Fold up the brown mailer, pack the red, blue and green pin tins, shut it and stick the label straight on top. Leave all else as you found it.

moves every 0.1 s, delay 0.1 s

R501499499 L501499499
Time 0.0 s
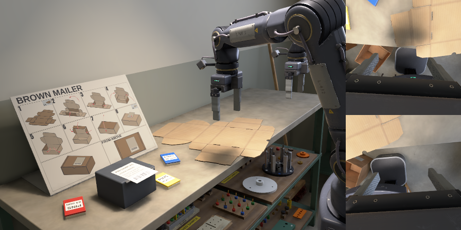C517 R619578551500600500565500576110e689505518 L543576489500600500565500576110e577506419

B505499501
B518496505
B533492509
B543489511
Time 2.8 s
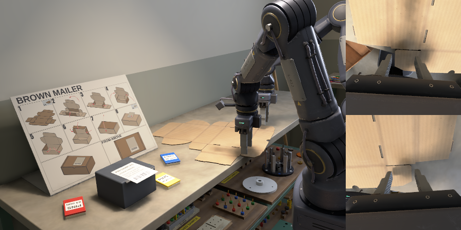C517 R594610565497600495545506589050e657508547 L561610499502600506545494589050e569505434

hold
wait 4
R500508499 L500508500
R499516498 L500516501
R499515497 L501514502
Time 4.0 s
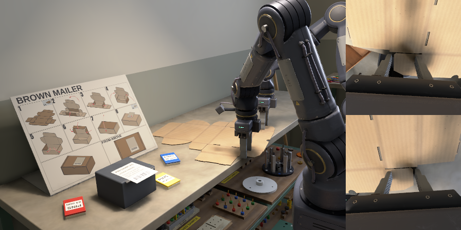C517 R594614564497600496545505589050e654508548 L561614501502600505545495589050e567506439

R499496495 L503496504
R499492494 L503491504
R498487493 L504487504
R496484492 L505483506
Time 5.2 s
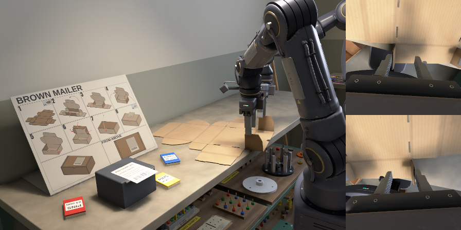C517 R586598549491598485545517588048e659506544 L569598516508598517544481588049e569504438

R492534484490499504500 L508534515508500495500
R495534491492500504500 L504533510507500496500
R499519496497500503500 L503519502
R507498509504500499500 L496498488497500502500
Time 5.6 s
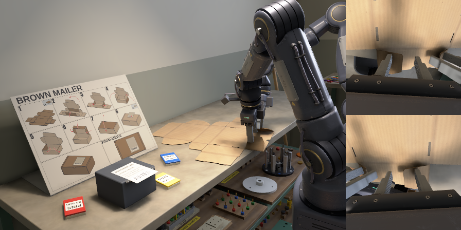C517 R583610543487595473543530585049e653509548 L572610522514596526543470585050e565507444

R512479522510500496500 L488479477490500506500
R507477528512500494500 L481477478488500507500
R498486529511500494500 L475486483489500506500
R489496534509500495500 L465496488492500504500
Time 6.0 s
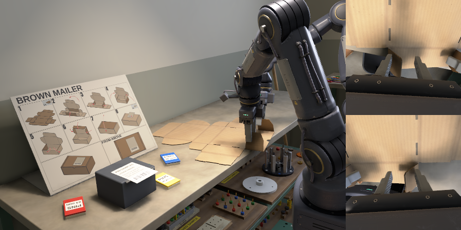C517 R585604552493599486544516588050e655507545 L567604515507599514544484588050e568505440

R486502538505500497500 L460502490495500503500
R492506542503500499500 L460506482497500502500
R502507545 L464507473
R507508546501500500500 L466508466499500501500
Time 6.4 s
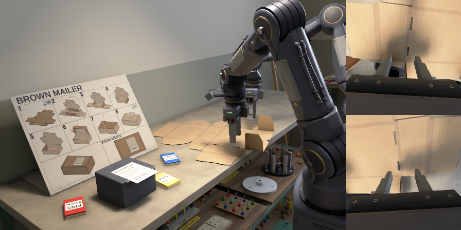C517 R581605568497600493545508589050e648510550 L550605509504600507545492589050e565506438

R508509547501500500500 L466508465
R507509547502500499500 L465509466
R507508543 L469508470499500500500
R505505528 L479505479
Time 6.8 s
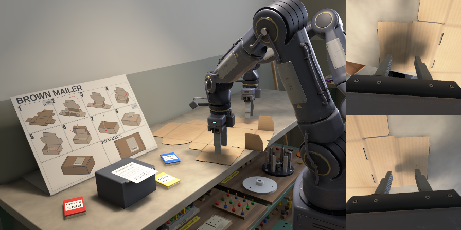C517 R584609588497600494545506589050e645515557 L536609494503600506545493589050e563507432

R503502510
R501499500
hold
hold
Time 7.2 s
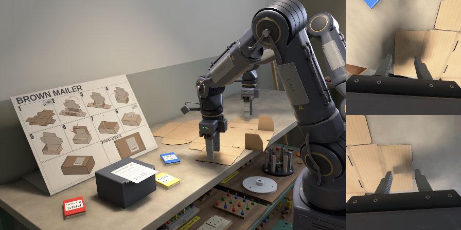C517 R584610593497600495545506589050e645516558 L533610491503600506545494589050e563507431

hold
L501500499
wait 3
R501509499 L501509500
R500518498 L502517500
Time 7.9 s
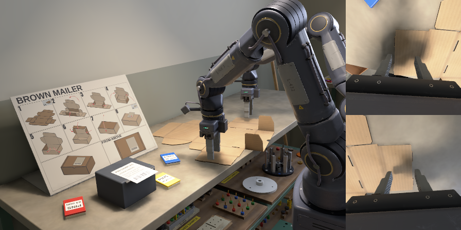C517 R584610593497600495545506589050e644516558 L533610491503600506545494589050e562507432

R500516497 L502515501
R499506496 L502506502
R498504494 L503503504
R497504492 L504503506
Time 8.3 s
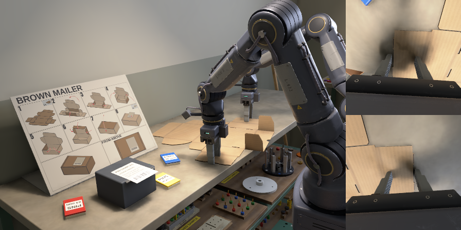C517 R584614593498600496545505589050e643517559 L533614491502600505545495589051e561508434

R497501492 L505500507
R498497494 L504496505
R499492494 L504491505
R498487493 L504486505
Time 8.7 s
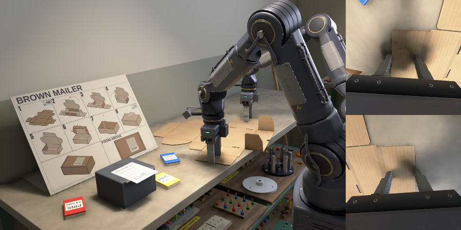C517 R584614592498600496545505589051e643516558 L534614492503600504545495589052e562508434

R496481490 L505481507502500500500
R493478487 L507477511
R490475480 L510474519
R488478476 L512477522
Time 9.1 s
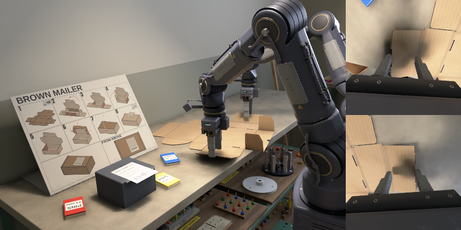C517 R583606590498600496546504589052e645514555 L535606494502600504544496590052e564506432

R494495486 L507494512
R502513503 L498513495
R506518513 L492517487
R502511512 L490510491
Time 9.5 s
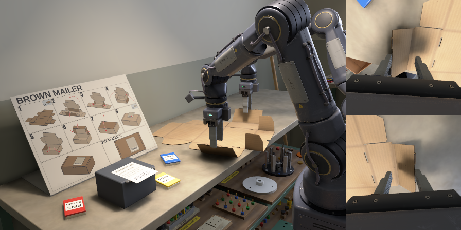C517 R583605589498600497545504589051e645514556 L535604495502600504544496589051e564507432

R485499500 L491498511
R467491487 L492491533
R456494479 L492494547
R452501480 L489502550
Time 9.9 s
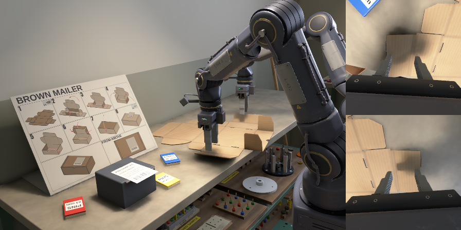C517 R574604588497600495545506589050e638517556 L531604503503600505545494589050e560509440

R453511492 L479512543
R457518504 L472519533
R474515506 L479515517
R490506502
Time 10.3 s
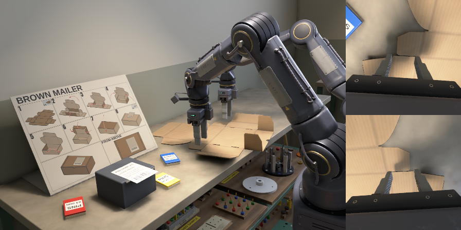C517 R555610585498600494545506589050e623525558 L522610519503600505545494589050e553516454

hold
hold
hold
hold
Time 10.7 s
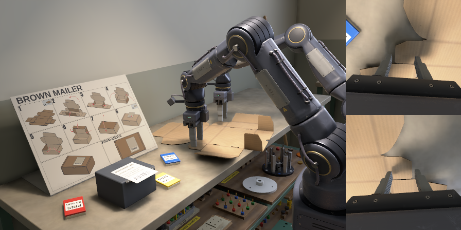C517 R554610586497600495545506589050e623525558 L521610520503600506545494589050e553516454

R500508500 L499509500
R499516500 L498517501
R499515499 L499515503
R498506497 L501506504
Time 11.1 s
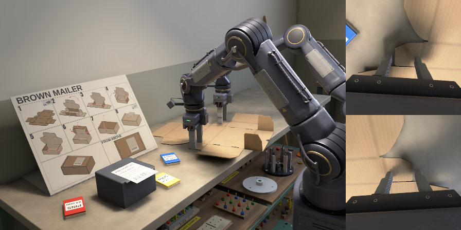C517 R554614586498600495545506589049e622526559 L520614520503600505545494589050e551518456

R498504494 L503504505
R497504492 L504503507
R497501492 L504500507
R498497495 L503497504
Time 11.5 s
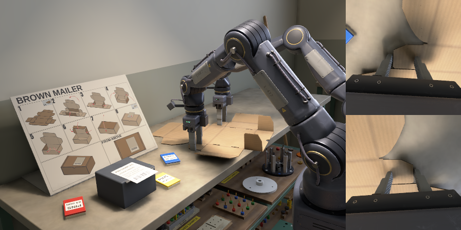C517 R553614585498600496545505589051e621526558 L521614521502600504544495589051e551518458

R498493495 L503492504
R498488494 L504487504
R498483492 L505483506
R496480489 L507480509
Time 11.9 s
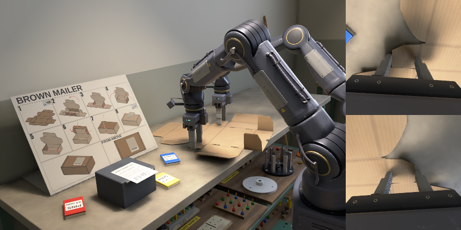C517 R553611584498600496545505589051e622525558 L521611522502600504544495589051e552517457

R493477484497500502500 L509477514503501499500
R489478478496500503500 L512477519504501498500
R486482471493499504500 L516482527507501497500
R483490466491499505500 L519489532510500495500
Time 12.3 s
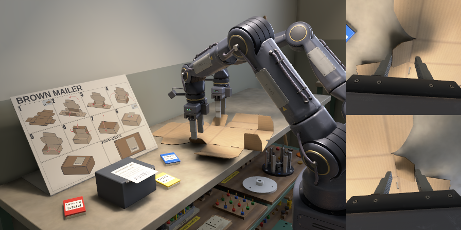C517 R551602580496600494546507589051e623522555 L523602527503600506545493589052e554516457

R482503465488499505500 L520502534512500494500
R484516468487499505500 L518515530511501493500
R488527475488499505500 L514527523509501493500
R493535485491500504500 L509536514507500494500
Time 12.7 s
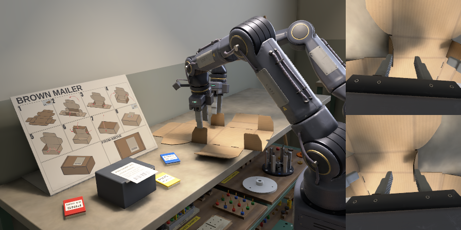C517 R544599566489597480544523587047e622524556 L530599540509597521544477587047e553518460

R496534492493500504500 L504536508506499496500
R500518496497500503500 L503518501504500499500
R509498509505500499500 L496497486496500503500
R518480522512500495481 L490478473489501506500
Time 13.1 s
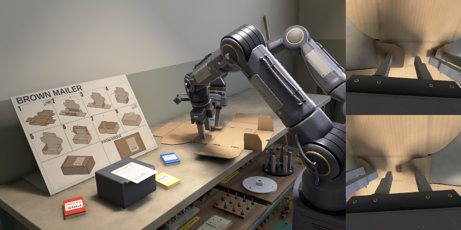C517 R543610565487596476543527586050e621526558 L531610541512596524543473586050e550520461

R528478525517501496500 L497477469489505508500
R535487517517501498500 L511487472491509509500
R542495500513501501500 L525496478494514508500
R547498485509500503500 L533499485497517507500
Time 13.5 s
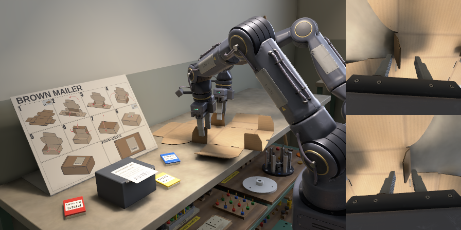C517 R555604573491599496545508589030e632515551 L532604530503599511553489584050e557514456

R549499477507500505500 L531502496500518507500
R550499475507500505490 L527503506502518507534
R550501475506500505500 L523505512503519506500
R550502475505500504500 L521506513503519505500e500502505
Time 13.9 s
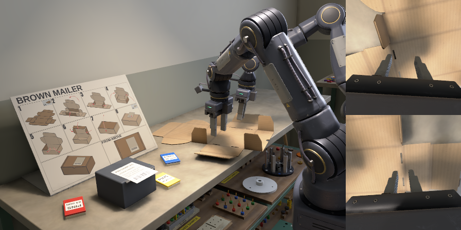C517 R578604563482598508545501589020e654506543 L545605531496599512576496565050e562511455

R550502474504500504500 L519509512503519505500
R545503476503500504500 L517511511503519504500
R530503484 L517513510503520504500
R511501493 L515513509503518503500
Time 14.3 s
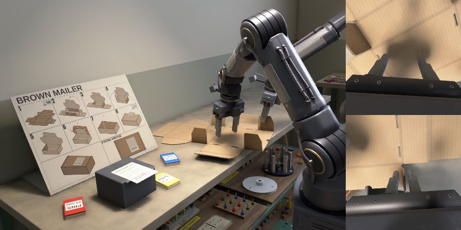C517 R595605554476596512545500589020e673504536 L553610536493598517591499541084e561513458

R501500498 L509514505502511502500
R500500499499500500486 L504513501
L502509499
L501509499500500500500
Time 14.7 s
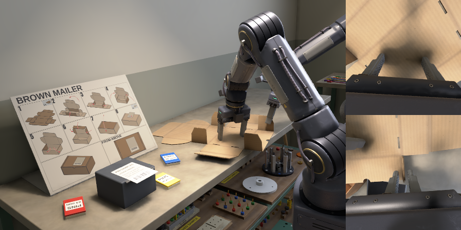C517 R595605554476596511545501589020e673504536 L555614538493598520595500531084e561514460

hold
hold
hold
hold
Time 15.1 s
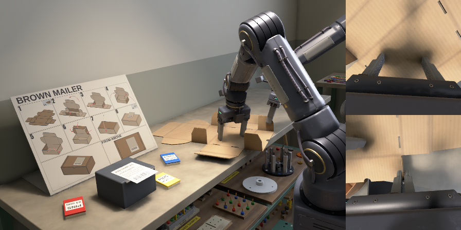C517 R595605554476596511545501589003e673504536 L555614538493598520595500531084e561514460

R500499501501500499500
hold
hold
hold
R497496501500500498497
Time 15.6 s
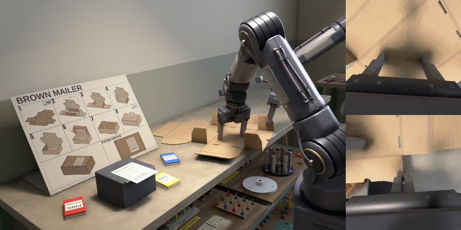C517 R595605554477597511545500589004e672504536 L555614538493598520595500531084e561514460

R493493502499501496500
R488490504497501495500
R483488508496500493504
R476488512496500493500
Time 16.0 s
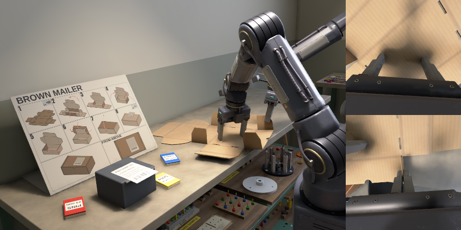C517 R593604555485599508546500589002e665504538 L555614538493598520595500532084e561514460

R470489513496500493500
R467495513496501493500
R468503513495501493500
R471510512496501494500
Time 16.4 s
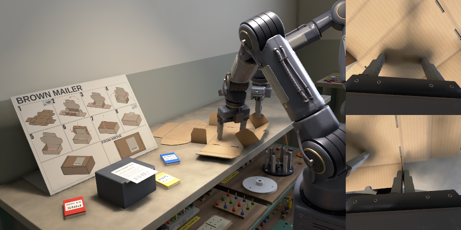C517 R583601560501600501545499589004e648507544 L555614538493597521595500532083e561514460

R476515510496501494500
R482516507497502495500
R488514504499502497514
R495507500501501501500
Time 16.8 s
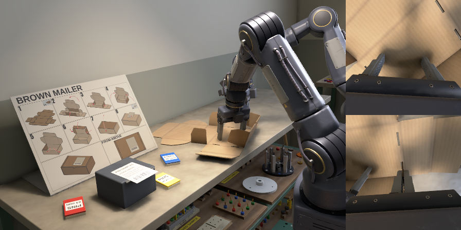C517 R575605564511599494545500589003e636513548 L555614538493598521595500532083e561514460

R502500496502501504500
R507495493503501505500
R505491497503501505500
R486494509503501505500
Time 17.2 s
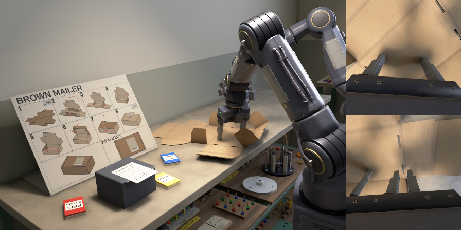C517 R576604563506600497545500589017e640510547 L555614538493597521595500532083e561514460

R464499522502500504500
R452503528502500503500
R451503528501500503494
R452502527501500502500
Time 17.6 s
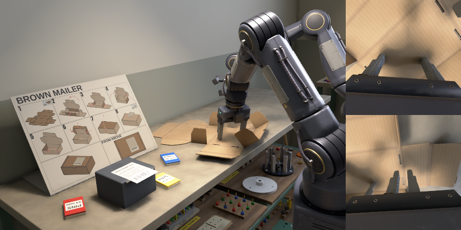C517 R561604572501600500546500589017e627517550 L555614538493598521595500532083e561514460

R454502524
R470501515501500501496
R489500505
R499499501501500501497
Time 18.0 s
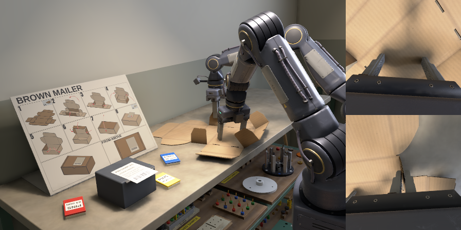C517 R546605579500600500545500589007e617525553 L555614538493598521595500532083e561514460

hold
R501500503501501500500
hold
R501499503501501500497
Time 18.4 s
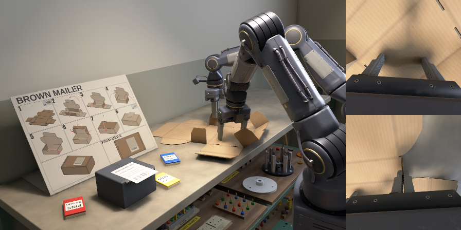C517 R546605579500600499545501589002e616526553 L555614538493598521595500531084e561514460

R500497501502499502500
R499493500504498505500
R504489497506498510504
R512486494508499513500
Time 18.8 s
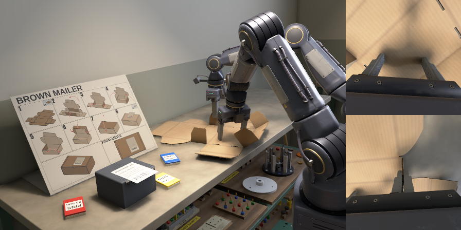C517 R546604578493600503543501590002e620522552 L555614538493598521595500532084e561514460

R520485491508500514500
R526489487507500514500
R529495483505499512500
R530500481505498511504
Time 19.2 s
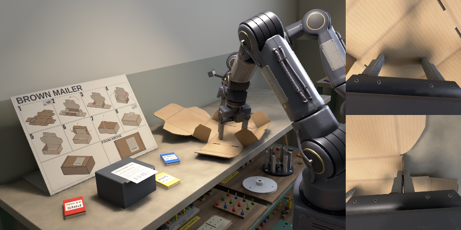C517 R554601576471595515545500590003e639511547 L556613538494598520596500529084e561514460

R527506482504498509500
R523511484503498507500
R521517484501498503500
R519521486500498500504 L497506499500499500500
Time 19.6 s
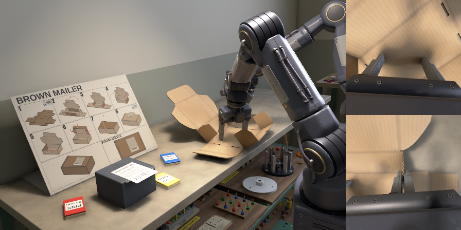C517 R563603571456587522545500589004e650506542 L556614537494598520595500530084e561514460

R512519490 L499487499498505500500
R505514493 L502468497497512500508
L506463491497516500500
R501509496499498498500 L509475484496518500500
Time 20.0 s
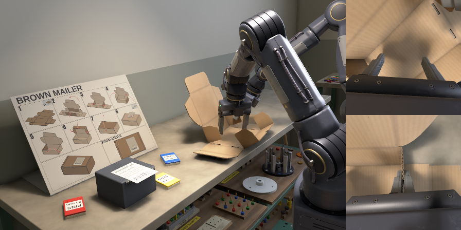C517 R565605570456587521544500590003e651506541 L558603535497599516599501512088e561512456

L510485480495519500500
R503508498499499498504 L510489479495519500500
L509490479495518500500
L509490478495518501500
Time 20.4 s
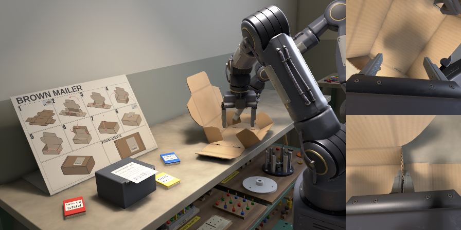C517 R565605570456587520543501590003e651506542 L561599528500599511599501488092e560510449

L507491477495518502500
L504493475496517503500
L497497472497515507500
L492499470498513511500
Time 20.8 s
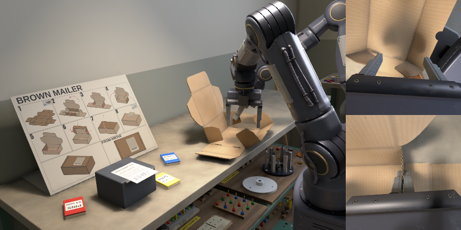C517 R565605570456587520543501590002e651506542 L563596517497600505593505464092e562508442

L493500480500508508500
L497500492500503503500
hold
hold
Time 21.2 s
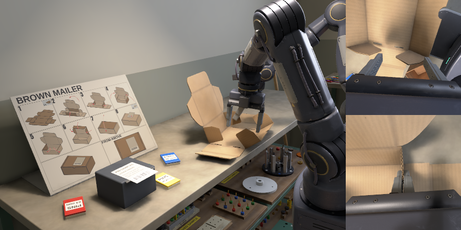C517 R565605570456587520543501590002e651506542 L561596512490599505590511457092e564507438

R503509497 L495503500500503500507
R505510497 L489506500500506500500
R506512496 L485503503
R506513496 L483499507
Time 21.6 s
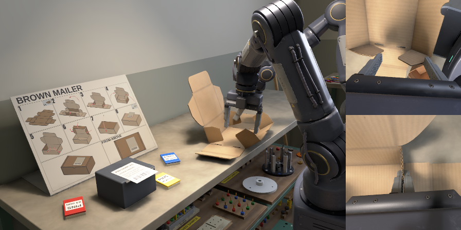C517 R566606569455587521543501590003e651506542 L558597513491599505587510452100e563507438

R505512496 L481499510
L480501510
L480503510
L483506509501500501500
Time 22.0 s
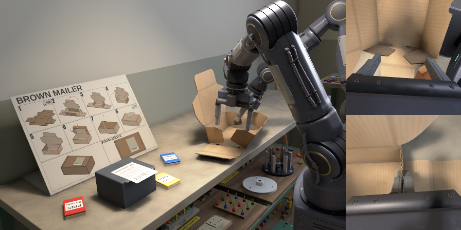C517 R567607569455587521543501590003e651506542 L550595517492600505587510452099e560509441

L489511506499500497500
R501508498499499497513 L495514502496500494500
L499513500497500495500
hold
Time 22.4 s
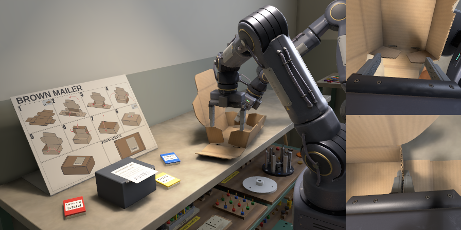C517 R567607569456587521543501590002e651506542 L548597518500600500588500452099e556512445

R501508498500500498500
hold
hold
hold
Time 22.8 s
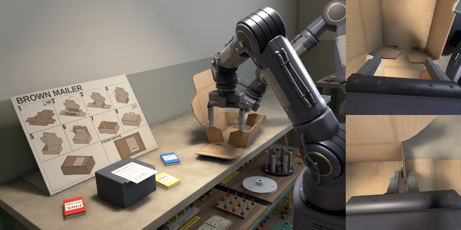C517 R566609568457588521543500590016e649506542 L547597518499600501588501452099e556512445

R503497499
R505492498
R512478496
R519466497499500500500 L502510498500499501494
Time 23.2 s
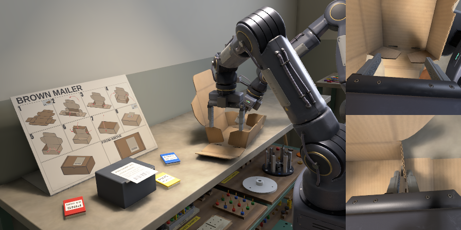C517 R569605568457588521543500590016e654505541 L547597518499600501588501452099e556512445

R525468511497500498500 L503512498
R527480528495501496500 L503514498500500500500
R527493539493502495500 L503515498500500500500
R526500543493502495500 L502514498500500500494
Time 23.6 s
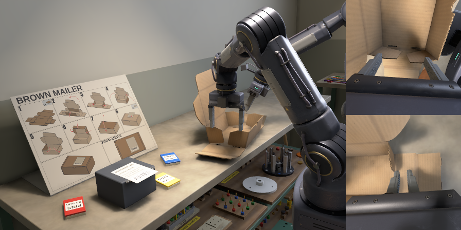C517 R579596578462591515544504589016e665505540 L547597518499600501588501452092e556512445

R524507543494501495500
R524511543494501495500 L502513498500499500494
R523514541494501495500
R521517539495502496500 L502512498500500500494
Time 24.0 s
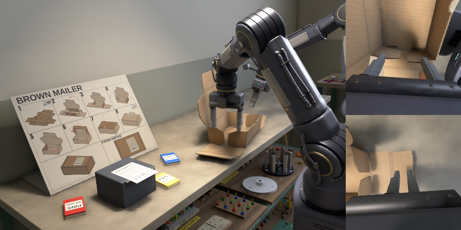C517 R590601598469595506547509588016e661508547 L547598518500600500588500452075e556512445

R511528527497501497500
R501537512
R497528503500500500500
hold
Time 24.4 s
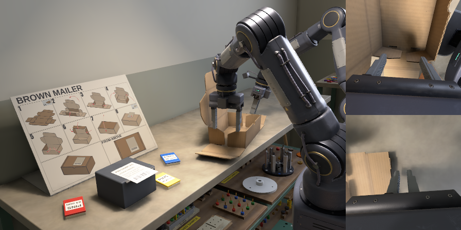C517 R591613603471596504547511587016e655512555 L547598518499600500588501452075e556512445

hold
hold
hold
hold
R497500493494500503500 L502511498500500500494
